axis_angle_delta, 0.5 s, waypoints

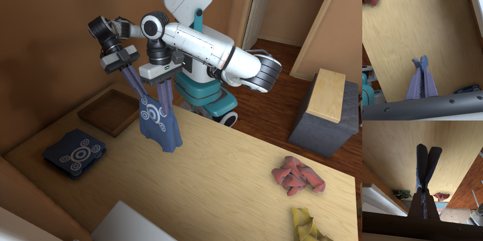R 422 188 272, -21 64 -74, -96 -28 3, 7. L 386 309 270, 1 16 -99, 96 28 6, 8. Base. Camera 593 734 690, -37 -60 -71, -85 53 0

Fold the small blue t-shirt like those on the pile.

right position: 3.8 -1.8 1.0; rotation: 0.03 0.10 -1.00 12.1; gripper: 0.8
left position: 6.4 -1.3 1.1; rotation: 0.22 -0.37 -0.90 13.0; gripper: 0.8
base: 0.0 0.0 0.0
